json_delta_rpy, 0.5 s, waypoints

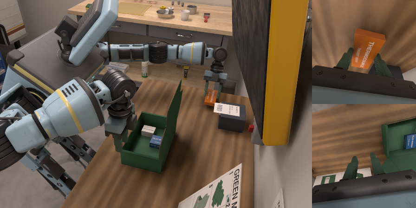R 458 -276 227, -1 0 -100, -1 100 0, 32. L 686 355 42, -1 -40 -92, 100 -2 -1, 54. Base. Camera 704 -794 803, -21 77 -60, 96 28 3

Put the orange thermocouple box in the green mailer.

{"right": {"position": {"x": -0.3, "y": -0.1, "z": 0.1}}, "left": {"position": {"x": -44.9, "y": -29.5, "z": 40.2}, "rotation": {"roll": 0.1, "pitch": -0.2, "yaw": 8.9}, "grip": 0.47}, "base": {"forward": 0.0, "left": -0.1, "turn_left": 0.0}}
